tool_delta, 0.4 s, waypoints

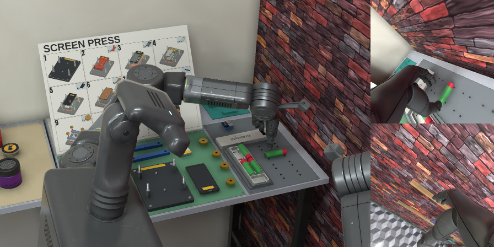R 379 775 792, 0 100 0, 94 0 34, 96, tips 15 -12 123, 21 106 124, 4 106 125, -13 107 122, -28 104 102. L 257 957 1391, 7 100 1, -16 2 -99, 43, tips 15 -18 124, 24 -76 126, 7 -76 126, -10 -40 66, -21 -39 59. Base. Camera 1017, 1 55 84, 100 -1 0

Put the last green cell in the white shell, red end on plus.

R499500500 L518500517503503446499t500500500m500500500r500500500l500500500 B500500500
